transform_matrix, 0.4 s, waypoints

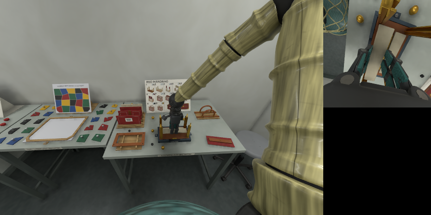R 596 -231 95, 0 0 -100, 98 -21 0, 35. Base. Camera 135 -23 648, 78 -21 -59, -26 -97 0
matrix: 0.206 0.979 0.002 0.596 0.979 -0.206 0.005 -0.231 0.005 0.001 -1.000 0.095; gripper: 0.035
base: 0.000 0.000 0.000

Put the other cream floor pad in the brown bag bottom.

matrix: 0.205 0.979 0.008 0.596 0.979 -0.205 0.006 -0.231 0.007 0.006 -1.000 0.055; gripper: 0.000
